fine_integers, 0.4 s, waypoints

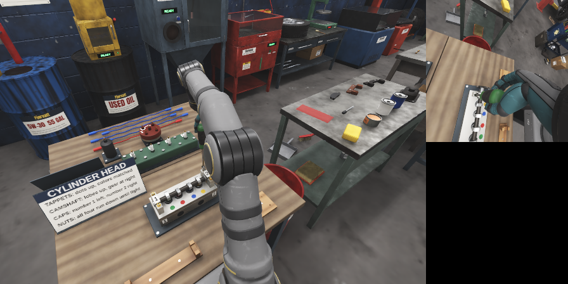R 509 -166 308, 25 32 -92, -50 -77 -40, 27, tips 13 20 104, 20 59 105, 6 61 105. Base. Camera 11 112 752, 64 -41 -65, -54 -84 0
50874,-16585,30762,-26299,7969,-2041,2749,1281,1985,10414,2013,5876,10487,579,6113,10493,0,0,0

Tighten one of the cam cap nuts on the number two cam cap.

50841,-16527,30795,-20159,19472,-4180,1213,1367,3209,10108,1925,5223,10335,548,5336,10280,1,-8,0
